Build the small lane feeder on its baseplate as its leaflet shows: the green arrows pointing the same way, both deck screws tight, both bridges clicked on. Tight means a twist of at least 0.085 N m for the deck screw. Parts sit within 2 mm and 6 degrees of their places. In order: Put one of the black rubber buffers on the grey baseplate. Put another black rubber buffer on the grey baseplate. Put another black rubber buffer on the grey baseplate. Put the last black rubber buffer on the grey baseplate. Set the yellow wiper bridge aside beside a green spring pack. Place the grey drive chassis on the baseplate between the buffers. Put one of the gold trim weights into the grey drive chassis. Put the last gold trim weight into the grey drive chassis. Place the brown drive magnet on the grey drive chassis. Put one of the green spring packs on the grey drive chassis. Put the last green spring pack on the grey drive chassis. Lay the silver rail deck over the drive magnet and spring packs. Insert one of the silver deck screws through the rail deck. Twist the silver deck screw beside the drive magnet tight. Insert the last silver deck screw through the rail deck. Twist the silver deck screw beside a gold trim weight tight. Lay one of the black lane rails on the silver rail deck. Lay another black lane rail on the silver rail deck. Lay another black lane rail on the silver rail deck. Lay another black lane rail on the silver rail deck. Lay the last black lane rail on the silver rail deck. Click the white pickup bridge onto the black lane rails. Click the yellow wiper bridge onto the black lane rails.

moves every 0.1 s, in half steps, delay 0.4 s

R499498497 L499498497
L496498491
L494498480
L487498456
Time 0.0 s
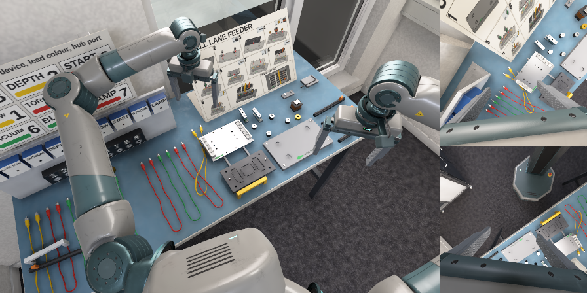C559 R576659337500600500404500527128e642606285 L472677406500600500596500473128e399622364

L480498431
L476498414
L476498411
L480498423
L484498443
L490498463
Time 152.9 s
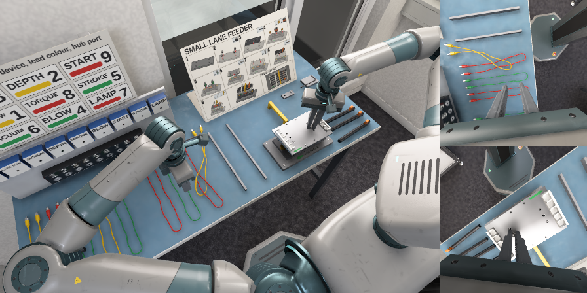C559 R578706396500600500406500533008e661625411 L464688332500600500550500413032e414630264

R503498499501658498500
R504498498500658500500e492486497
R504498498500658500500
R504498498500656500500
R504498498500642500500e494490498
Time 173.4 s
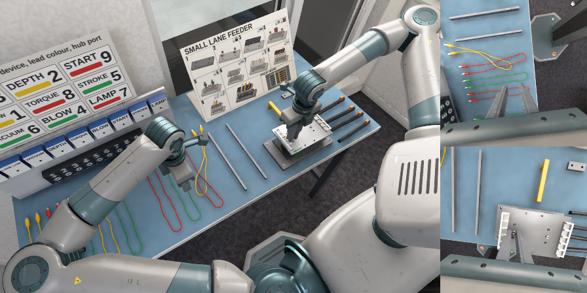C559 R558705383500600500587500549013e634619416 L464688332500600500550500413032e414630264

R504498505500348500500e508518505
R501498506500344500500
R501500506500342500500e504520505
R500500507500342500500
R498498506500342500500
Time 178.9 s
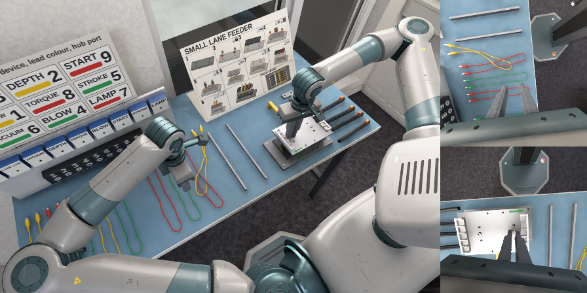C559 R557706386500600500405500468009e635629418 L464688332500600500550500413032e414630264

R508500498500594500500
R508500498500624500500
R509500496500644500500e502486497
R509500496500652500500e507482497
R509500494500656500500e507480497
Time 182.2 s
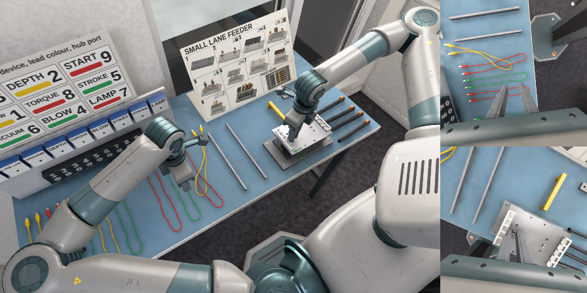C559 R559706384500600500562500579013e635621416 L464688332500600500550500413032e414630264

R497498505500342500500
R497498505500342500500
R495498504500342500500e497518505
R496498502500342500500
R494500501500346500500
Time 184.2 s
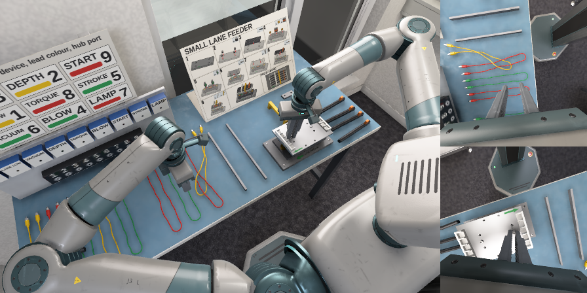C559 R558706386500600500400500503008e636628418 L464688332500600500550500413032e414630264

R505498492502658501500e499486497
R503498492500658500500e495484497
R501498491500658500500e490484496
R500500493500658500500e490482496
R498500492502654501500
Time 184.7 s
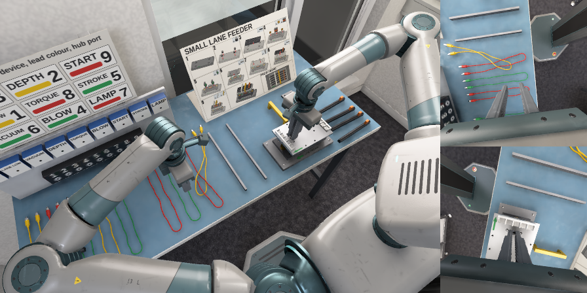C559 R559706385500600500452500588008e636625417 L464688332500600500550500413032e414630264

R499498494502636501500
R498498496500612500510
R499498497500574500504
hold
hold
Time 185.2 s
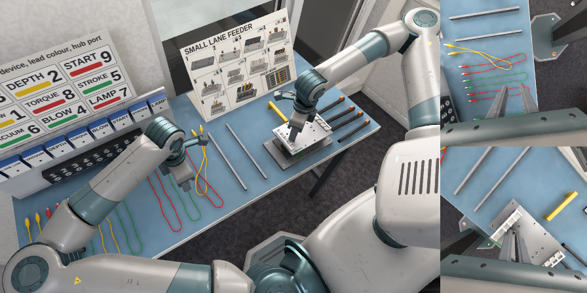C559 R559706384500600500553500585008e635621416 L464688332500600500550500413032e414630264

R504500498500502500500
R503500499500476500500e500500500
R504500500500446500500
R505498503500408500500
R505498503500378500500e507516504
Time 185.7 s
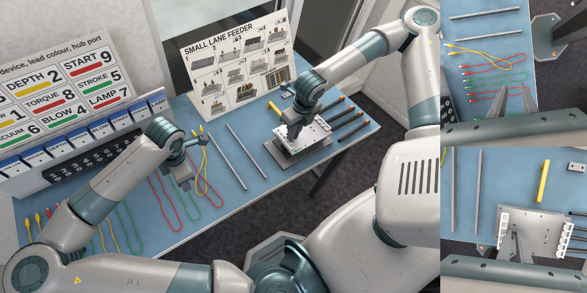C559 R558706383500600500587500549012e634620416 L464688332500600500550500413032e414630264

R507498504500358500500
R504498505500348500500e507516504
R503498507500344500500
R501500506500342500500
R498500506500342500500e502518504
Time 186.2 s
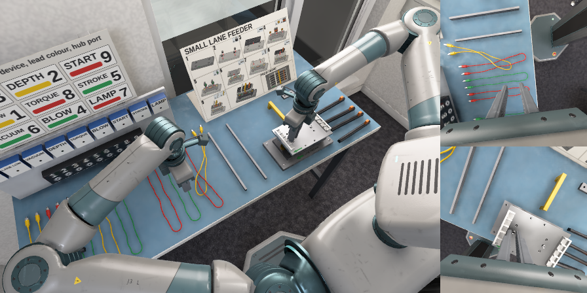C559 R559706384500600500562500579012e635621416 L464688332500600500550500413032e414630264

R497498505500342500500
R497498505500342500500
R496498502500342500500e495518504
R496498502500342500500
R494500501500346500500e491514504
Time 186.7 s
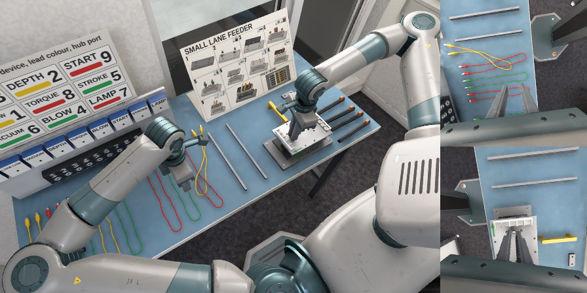C559 R559706385500600500464500593012e636625417 L464688332500600500550500413032e414630264

R496500500500362500500
R497498498500388500488
R499498497500426500500
hold
hold
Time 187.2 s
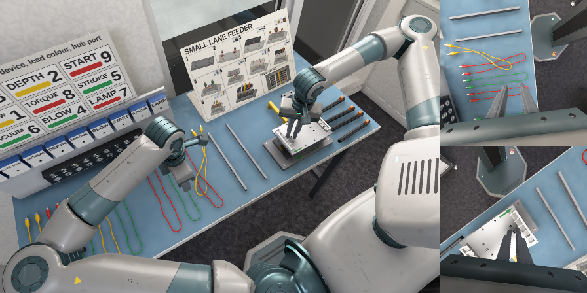C559 R558706386500600500401500514012e636628418 L464688332500600500550500413032e414630264

R503498499500498500500
R503498499500524500500
R506498499500554500500e501492498
R507498500500592500500
R508500498500622500500
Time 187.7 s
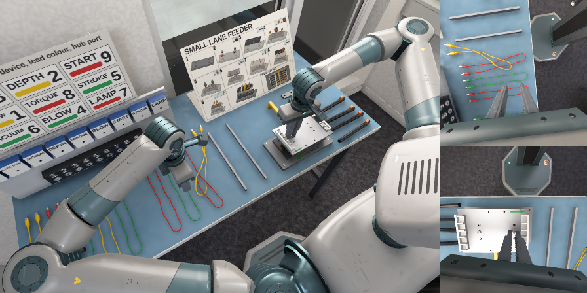C559 R557706386500600500407500464009e635629418 L464688332500600500550500413032e414630264

R509500496500642500500e507484497
R509500496500652500500e505484496
R509500494500656500500e500482496
R507500493500658500500e504484498
R507500493500658500500e499486497
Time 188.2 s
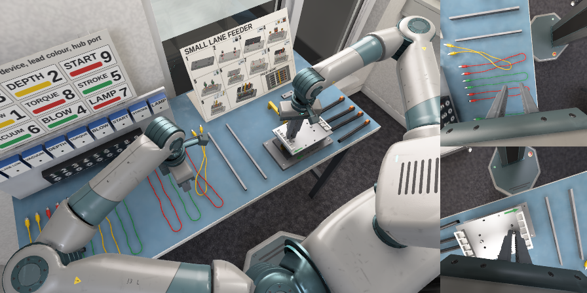C559 R558706386500600500400500503009e636628418 L464688332500600500550500413032e414630264

R505500492500658500500e499484497
R503500492500658500500
R501500491502658501500
R500500493502658501500e490484496
R498500492502654501500
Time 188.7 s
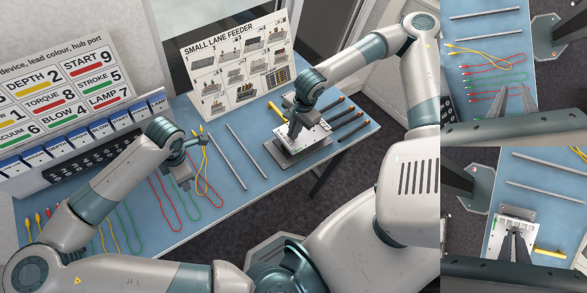C559 R559706385500600500452500588009e636625417 L464688332500600500550500413032e414630264

R499500494500638500500
R498500496500612500510
R499500497500574500504
hold
hold
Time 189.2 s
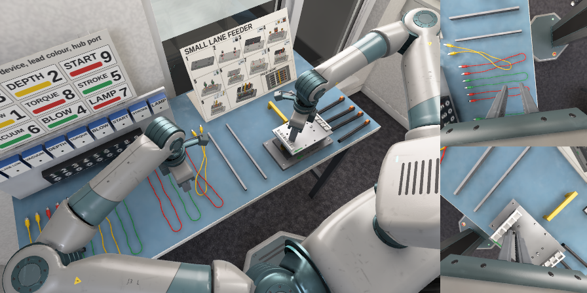C559 R559706384500600500553500585009e636621416 L464688332500600500550500413032e414630264

R501498498500506500500
hold
hold
hold
hold
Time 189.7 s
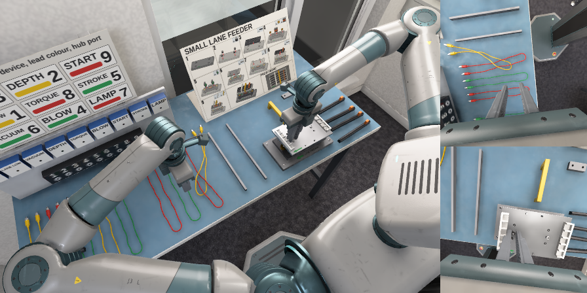C559 R558706383500600500587500549013e634620416 L464688332500600500550500413032e414630264

hold
R503498499500474500500e500498500
R504498500500444500500
R506496502500406500500
R507498504500376500500e508514503
R506498506500356500500e510516504
R503498507500348500500e507518504
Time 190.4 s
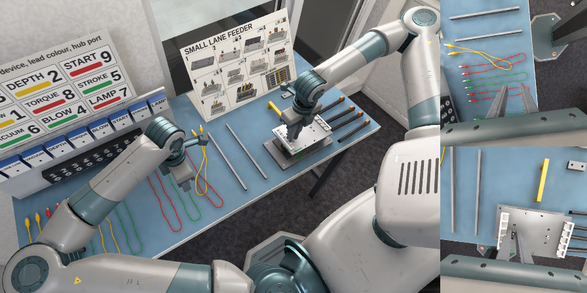C559 R558706383500600500587500550013e634620416 L464688332500600500550500413032e414630264

R501498506500344500500
R501500506500342500500e504520505
R501500506500342500500
R498498506500342500500
R497498505500342500500e498516503
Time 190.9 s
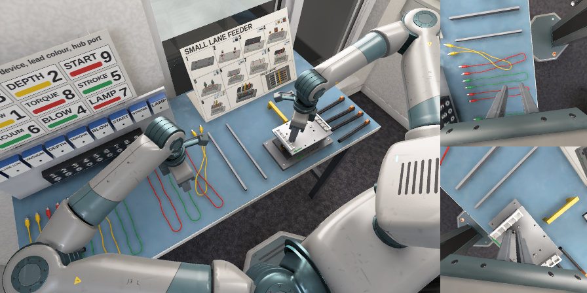C559 R559706384500600500526500597013e636622416 L464688332500600500550500413032e414630264

R495498504500342500500
R494498501500342500500
R496500500500346500500e495516504
R496500500500364500500
R497498498500388500487
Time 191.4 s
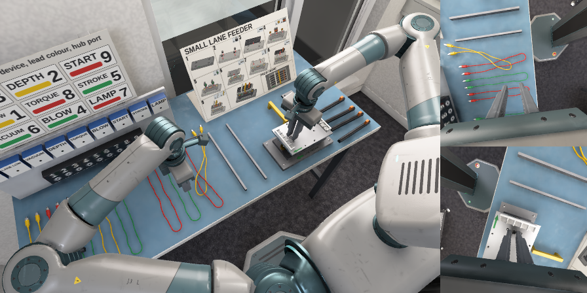C559 R559706386500600500428500570013e636626417 L464688332500600500550500413032e414630264

R498498499500426500500
hold
hold
R503498499500498500500
R504498498500524500500
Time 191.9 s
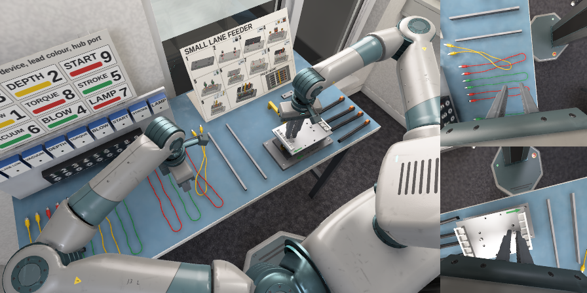C559 R557706386500600500402500480009e636629418 L464688332500600500550500413032e414630264

R506498499500554500500e501492498
R508498498500592500500
R508498498500622500500
R509498496500642500500e502486497
R509498496500652500500e502484497
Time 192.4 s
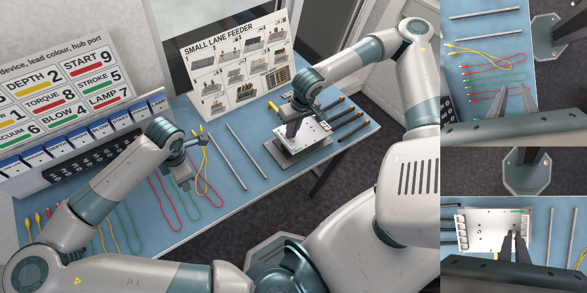C559 R557706386500600500406500466008e635630418 L464688332500600500550500413032e414630264

R509498494500656500500e502482497
R507498493500658500500e504484498
R507498493500658500500e498486496
R505498492500658500500e499486497
R503500492500658500500e497484498
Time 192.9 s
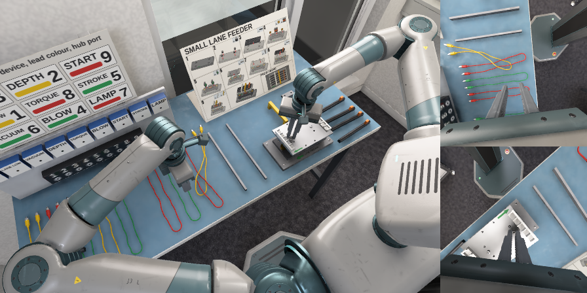C559 R558706386500600500409500542008e636627418 L464688332500600500550500413032e414630264

R501500491500658500500e497482498
R500500493500658500500e490482496
R498500492502654501500
R499500494502638501500
R498498496500612500510
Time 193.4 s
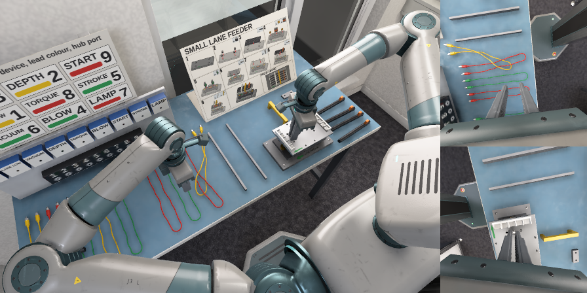C559 R559706385500600500492500600008e636624417 L464688332500600500550500413032e414630264

R499498497500574500504
R501498498500540500500
hold
R501500498500502500500
R503500499500476500500e500500500
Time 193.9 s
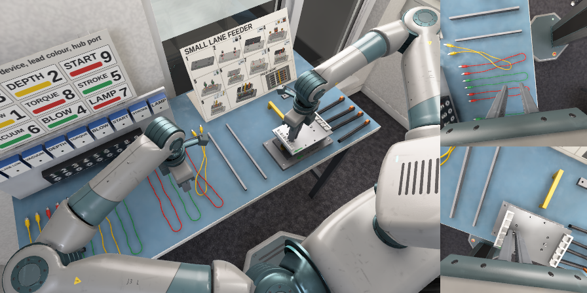C559 R558706383500600500578500563012e635621416 L464688332500600500550500413032e414630264

R504500500500446500500
R506498502500408500500
R505498503500376500500e510512504
R507498504500356500500
R504498505500348500500
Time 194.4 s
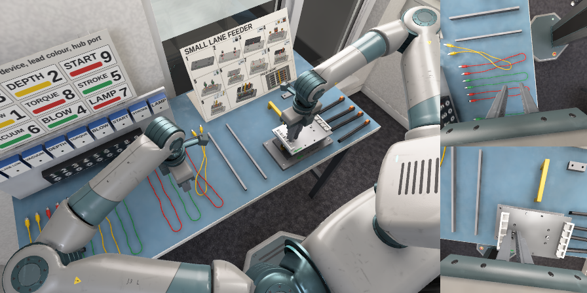C559 R558706383500600500586500551012e635620416 L464688332500600500550500413032e414630264

R503498507500344500500e507518504
R501500506500342500500
R498498506500342500500
R497498505500342500500e500518504
R497498505500342500500
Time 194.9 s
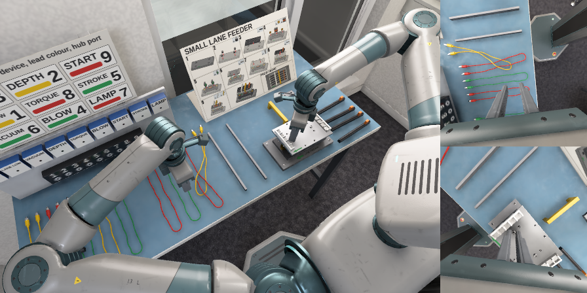C559 R559706384500600500526500597012e636623417 L464688332500600500550500413032e414630264

R497500505500342500500
R496498502500342500500e495516504
R494500501500346500500
R496498500500364500500
R497500498500388500488e492510502
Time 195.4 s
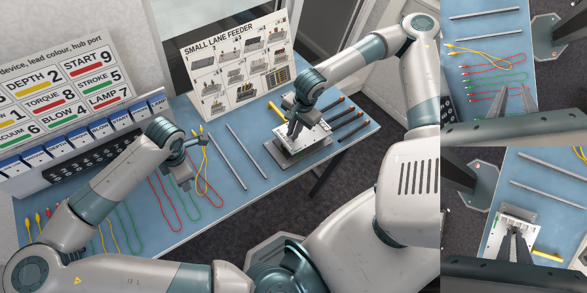C559 R559706386500600500428500570012e636626417 L464688332500600500550500413032e414630264

R499498497500426500500
hold
hold
R504500498500498500500
R504500498500524500500
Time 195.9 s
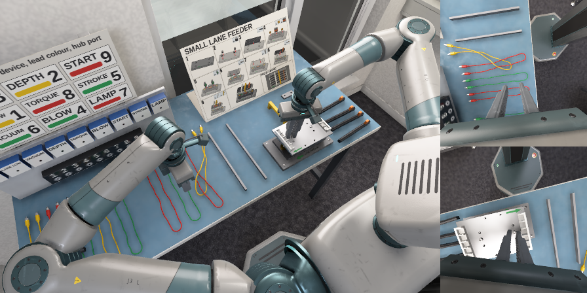C559 R557706386500600500402500480009e636629418 L464688332500600500550500413032e414630264

R506500499500554500500
R507500500500592500500e501492498
R508500498500622500500
R509500496500644500500
R509500496500652500500e502488497
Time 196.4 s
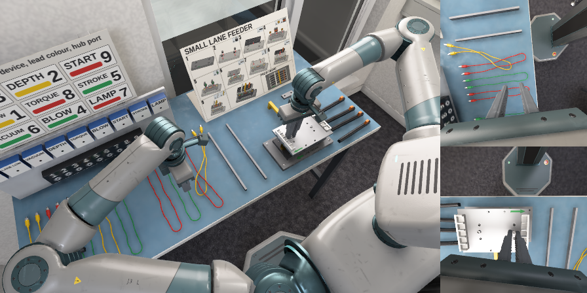C559 R557706386500600500406500466009e635629418 L464688332500600500550500413032e414630264

R509500494500656500500e502486497
R507500493500658500500e502484497
R505500492500658500500e504482498
R505500492500658500500
R503500492502658501500
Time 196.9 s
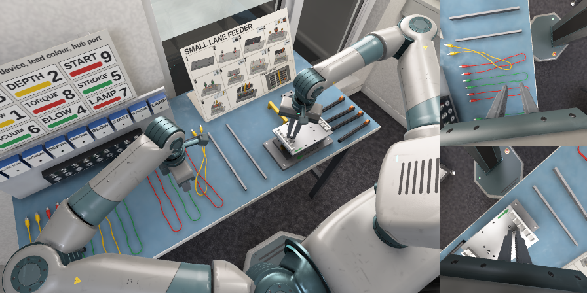C559 R558706386500600500409500542009e636627418 L464688332500600500550500413032e414630264

R501500491502658501500e497484498
R500500493502658501500e492484497
R497500493500654500500
R498500496500636500500
R498500496500612500510e492486497
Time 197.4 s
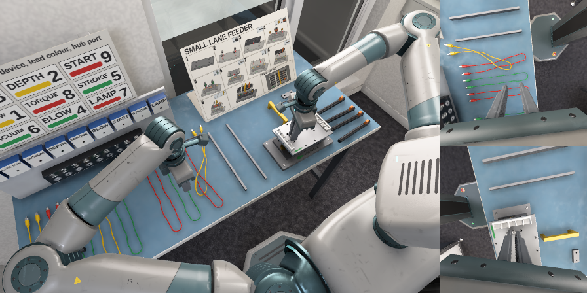C559 R559706385500600500492500600009e636624417 L464688332500600500550500413032e414630264

R499500497502574501504
hold
hold
R501498498500506500500
hold
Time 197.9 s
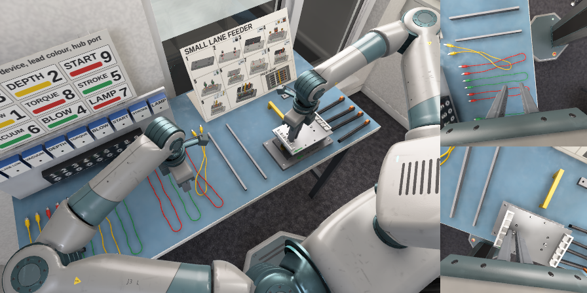C559 R559706384500600500578500563019e635621416 L464688332500600500550500413032e414630264

hold
hold
hold
hold
R503498499500474500500
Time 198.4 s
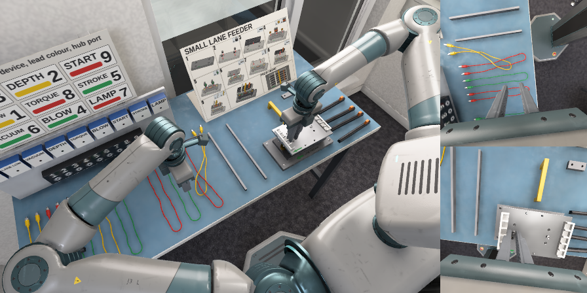C559 R558706383500600500588500548013e635620416 L464688332500600500550500413032e414630264

R503498499500444500500
R503498502500406500500
R505498503500376500500e505516503
R506498506500356500500
R504498505500348500500
R503498507500344500500e507518504
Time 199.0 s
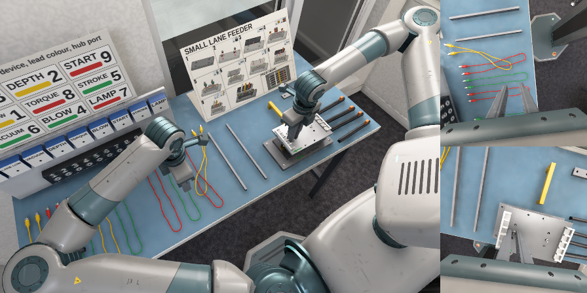C559 R558706383500600500579500562013e635620416 L464688332500600500550500413032e414630264

R503498507500342500500
R500498507500342500500
R497498505500342500500e500518504
R497500505500342500500
R495498504500342500500e495514504
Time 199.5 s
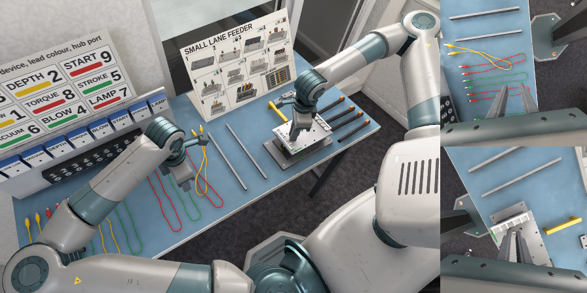C559 R559706385500600500495500600013e636624417 L464688332500600500550500413032e414630264

R494498501500342500500
R496500500500346500500e495512504
R497500498500364500500
R497498498500388500487
R498498499500426500500
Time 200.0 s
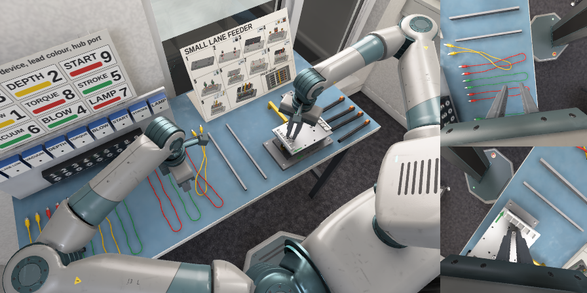C559 R558706386500600500410500544013e636627418 L464688332500600500550500413032e414630264

hold
hold
R503498499500498500500
R503498499500524500500
R506500499500554500500
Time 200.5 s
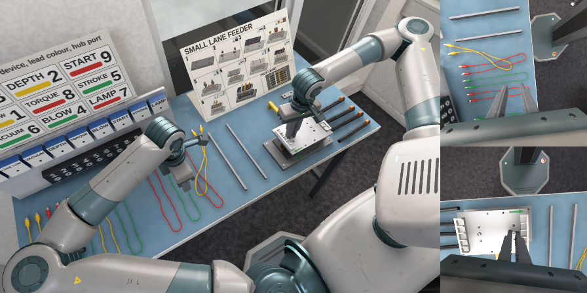C559 R557706386500600500405500467009e635629418 L464688332500600500550500413032e414630264

R507498500500592500500e504490498
R508498498500622500500
R509498496500644500500
R509498496500652500500e500486496
R509498494500656500500e500482496
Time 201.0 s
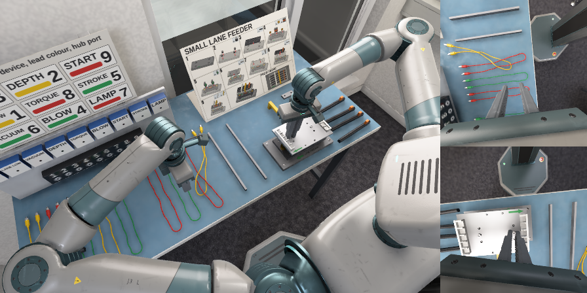C559 R557706386500600500402500479008e635630418 L464688332500600500550500413032e414630264

R509498494500658500500e499480494
R507498493500658500500e500480496
R505498492500658500500
R504498490500658500500
R501498491500658500500e490484496
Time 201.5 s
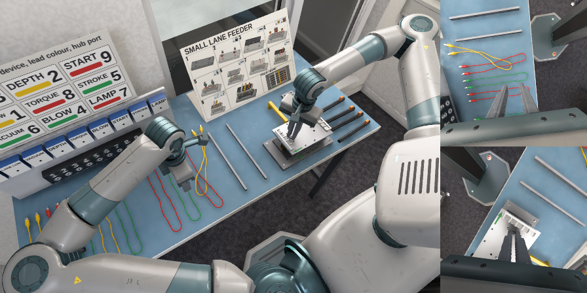C559 R558706386500600500427500568008e636627417 L464688332500600500550500413032e414630264

R501498491500658500500e490482496
R498498492500654500500e490482496
R499498494500636500500
R499498494500612500510
R499498497500574500504
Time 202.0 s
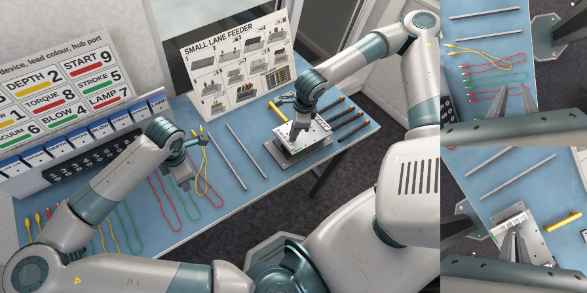C559 R559706384500600500524500597008e636623417 L464688332500600500550500413032e414630264

hold
hold
R501500498500502500500
R503498499500476500500
R504498500500446500500e502504501
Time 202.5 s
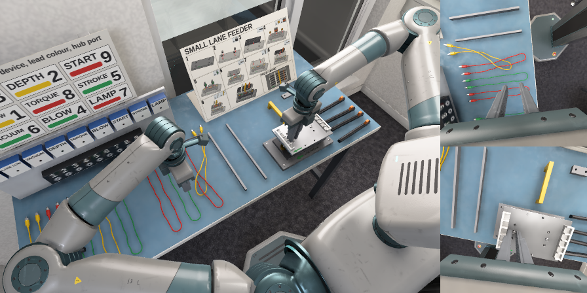C559 R558706383500600500585500552012e635621416 L464688332500600500550500413032e414630264

R506498502500408500500
R508498503500378500500
R507500504500356500500e505518503
R504500505500348500500e507514504
R503500507500344500500
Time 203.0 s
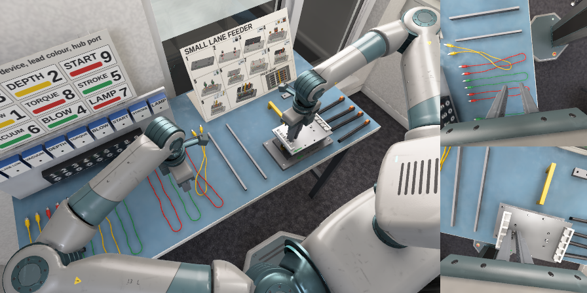C559 R558706384500600500579500562012e635621416 L464688332500600500550500413032e414630264

R501498506500342500500
R498498506500342500500e501522506
R497498505500342500500
R497500505500342500500e500516504
R495498504500342500500
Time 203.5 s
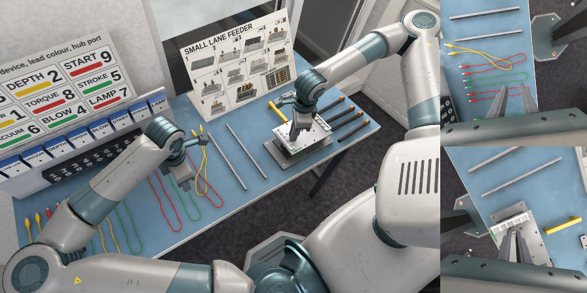C559 R559706385500600500495500600012e636623417 L464688332500600500550500413032e414630264

R495498504500342500500
R494498501500346500500e495514504
R496500500500364500500
R497498498500388500488
R499498497500426500500
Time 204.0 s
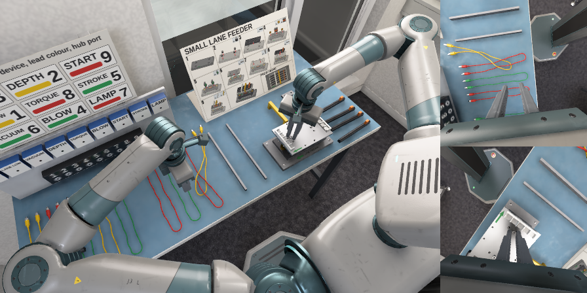C559 R558706386500600500410500544012e636627418 L464688332500600500550500413032e414630264

hold
hold
R502498497500498500500
R504498498500522500500
R506498499500552500500e501492498
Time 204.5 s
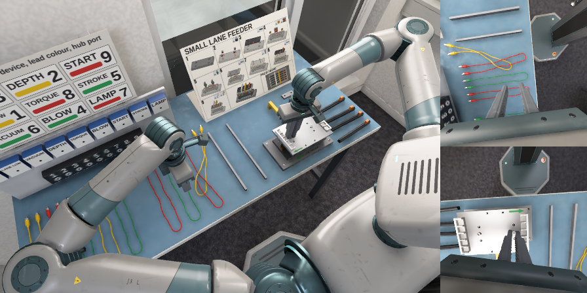C559 R557706386500600500405500468009e635629418 L464688332500600500550500413032e414630264

R507498500500590500500
R508498498500620500500
R509498496500640500500e502486497
R508498495500648500500e504486498
R509498494500652500500e502484497
